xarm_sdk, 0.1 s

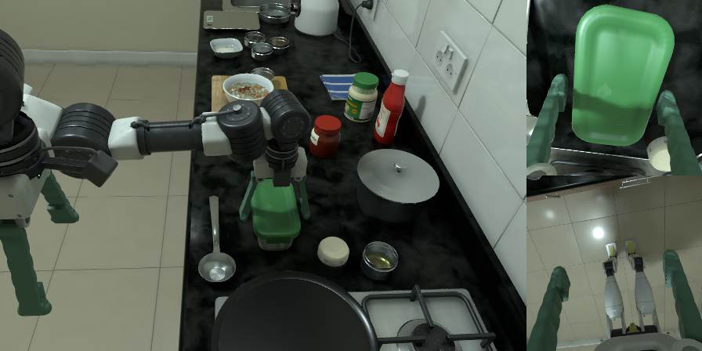R 433 12 304, 0 0 -100, 0 -100 0, 124. L 759 316 58, 1 1 -100, 100 2 1, 118. Camera 640 -357 765, 10 74 -66, 100 -8 6
right.set_servo_cartesian([433.1, 11.6, 304.3, 179.9, -0.2, 0.1])
right.set_gripper_position(850)
left.set_servo_cartesian([759.0, 316.2, 57.9, 179.6, -0.4, 91.2])
left.set_gripper_position(812)

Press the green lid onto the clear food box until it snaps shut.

right.set_servo_cartesian([433.2, 11.7, 303.5, 179.9, -0.1, 0.1])
left.set_servo_cartesian([759.0, 316.2, 61.9, 179.6, -0.5, 91.2])
